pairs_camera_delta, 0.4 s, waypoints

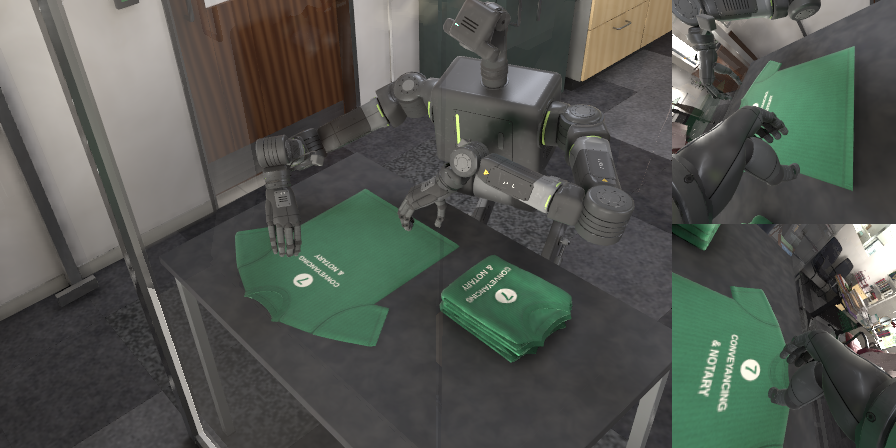R -108 45 1645, -2 82 58, 25 56 -79, 50, tips 15 15 124, 21 79 125, 4 79 125, -12 80 122, -28 82 109. L 214 -7 1671, 9 78 61, 97 7 -23, 50, tips 15 -14 124, 21 -79 125, 4 -79 125, -12 -80 122, -27 -82 110. Base. Camera 1152, -9 -78 -62

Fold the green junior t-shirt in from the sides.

R: position x=+21 y=+106 z=-56 rotation rx=-2.1 ry=-17.0 rz=-8.9 grip=+1 thumb thumb_x=+0 thumb_y=+0 thumb_z=+0 index index_x=+0 index_y=-1 index_z=+0 middle middle_x=+0 middle_y=+0 middle_z=+0 ring ring_x=+0 ring_y=+0 ring_z=+0 little little_x=+0 little_y=+0 little_z=+0 | L: position x=+22 y=+2 z=+73 rotation rx=+2.7 ry=+22.7 rz=+18.0 grip=+1 thumb thumb_x=+0 thumb_y=+0 thumb_z=+0 index index_x=+0 index_y=+0 index_z=+0 middle middle_x=+0 middle_y=+0 middle_z=+0 ring ring_x=+0 ring_y=+0 ring_z=+0 | base forward=+0 left=+0 turn_left=+0.0
